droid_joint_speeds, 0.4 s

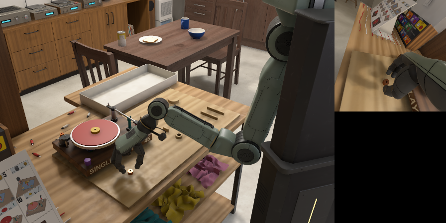R joints -57 3 110 19 -82 -30, 275 449 47, 0 0 -100, 1 100 0, 36, tips 19 29 148, 31 83 150, 8 84 149, -14 49 79. Torso joints 664. Base. Camera -682 571 869, 82 -23 -52, -27 -96 0

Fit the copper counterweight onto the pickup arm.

[0.00, -0.02, -0.08, 0.01, 0.09, -0.03, 0.79, 0.000, 0.009, 0.000, 0.000, -0.016, 0.000, 0.000, -0.015, 0.000, 0.000, 0.000, 0.000, 0.000, 0.000, 0.000, 0.000]
